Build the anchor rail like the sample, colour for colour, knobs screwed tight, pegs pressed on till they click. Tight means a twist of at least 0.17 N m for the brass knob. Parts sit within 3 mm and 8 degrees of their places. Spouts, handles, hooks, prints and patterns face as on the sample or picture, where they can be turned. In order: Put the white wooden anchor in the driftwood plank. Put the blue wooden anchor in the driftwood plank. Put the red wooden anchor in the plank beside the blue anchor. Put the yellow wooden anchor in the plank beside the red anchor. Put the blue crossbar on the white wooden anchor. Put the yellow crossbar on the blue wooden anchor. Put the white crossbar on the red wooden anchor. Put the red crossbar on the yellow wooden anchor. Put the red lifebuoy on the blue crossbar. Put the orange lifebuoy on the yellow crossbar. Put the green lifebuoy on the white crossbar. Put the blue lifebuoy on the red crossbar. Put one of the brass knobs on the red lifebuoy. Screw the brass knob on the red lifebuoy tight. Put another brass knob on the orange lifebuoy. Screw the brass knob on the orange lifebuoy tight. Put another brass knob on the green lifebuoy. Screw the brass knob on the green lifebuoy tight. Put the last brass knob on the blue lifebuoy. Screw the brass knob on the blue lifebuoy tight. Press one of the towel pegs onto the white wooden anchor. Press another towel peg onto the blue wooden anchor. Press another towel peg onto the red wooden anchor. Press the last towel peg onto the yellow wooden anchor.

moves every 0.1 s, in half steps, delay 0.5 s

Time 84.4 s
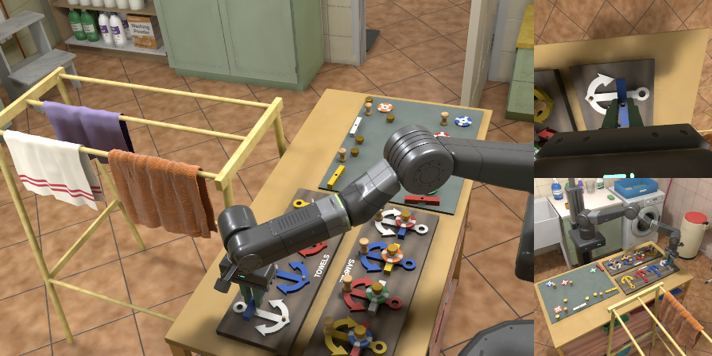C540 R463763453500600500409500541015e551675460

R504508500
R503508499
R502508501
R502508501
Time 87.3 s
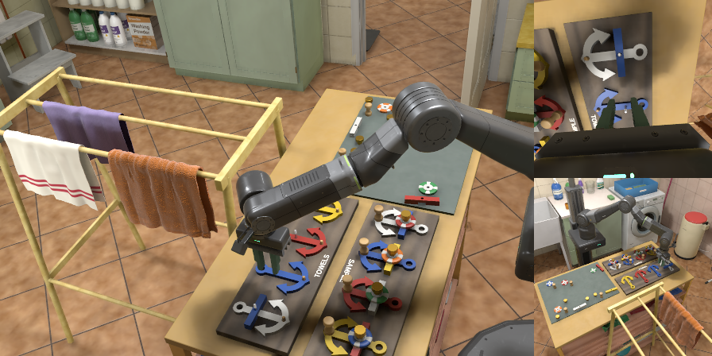C540 R474758476500600499410500543027e557658472

R558498621501502498500
R558498621501504498500
R558500621
R560500622502502501500
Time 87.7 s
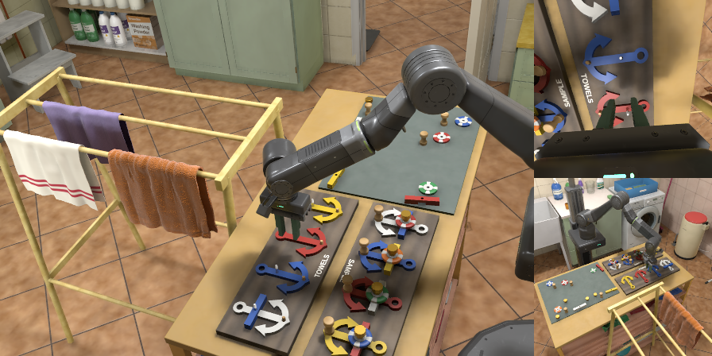C540 R487758502500600500411500545027e563648486

R560500622502502501500
R557502619500502500500
R553510611500502500500
R546518595
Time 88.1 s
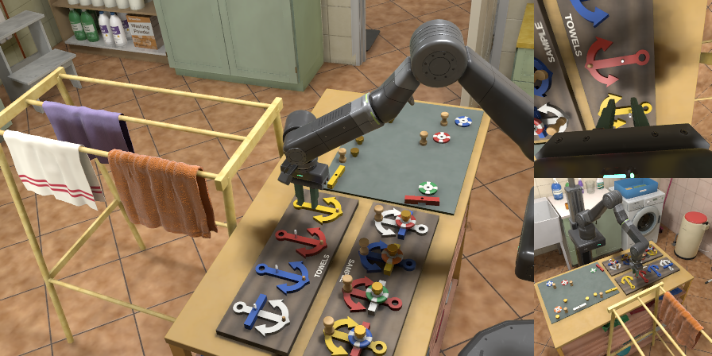C540 R499758528500600500412500547027e567643500

R531526564503502499500
R517532533
R507526509
R504514501
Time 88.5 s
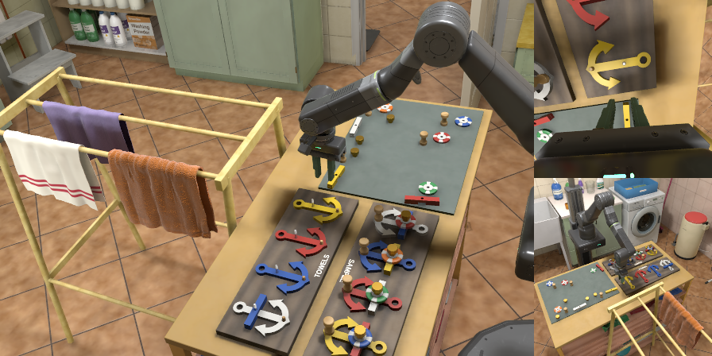C540 R512759554500600500412500548027e573641514

hold
R501500498
hold
hold
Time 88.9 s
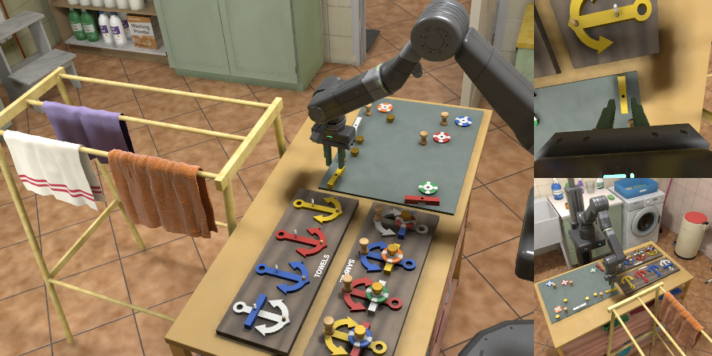C540 R519764569500600500413500549027e573645524

hold
hold
R501498498
R501498496
hold
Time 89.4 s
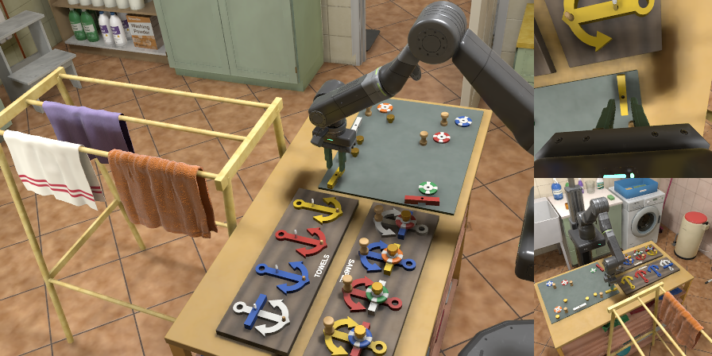C540 R519766569500600500413500549027e573646524

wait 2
R501508498
R501516498
R500524500
R502526501
R503524499499500502500
R503516499
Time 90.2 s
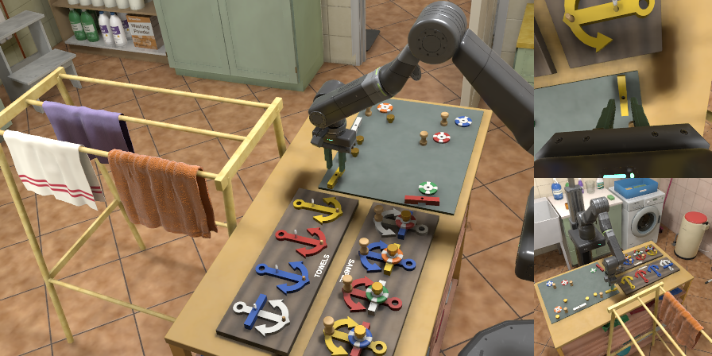C540 R519766569500600500413500549027e573646524

R503508499
hold
hold
R501498498500500500482
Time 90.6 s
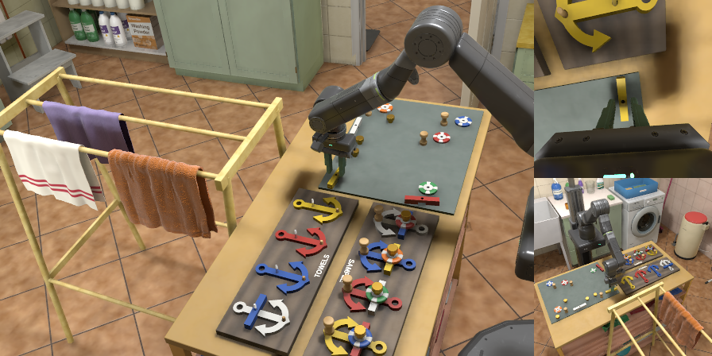C540 R519771569500600500413500549027e571649525

hold
hold
hold
hold
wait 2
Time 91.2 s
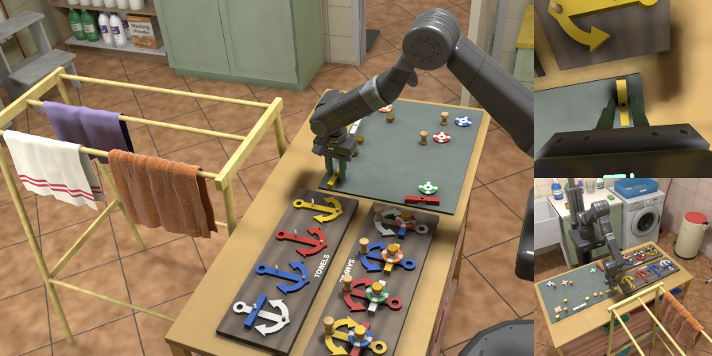C540 R519774569500600500413500549027e570650525

R502500501500500500504
hold
hold
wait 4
R501484498
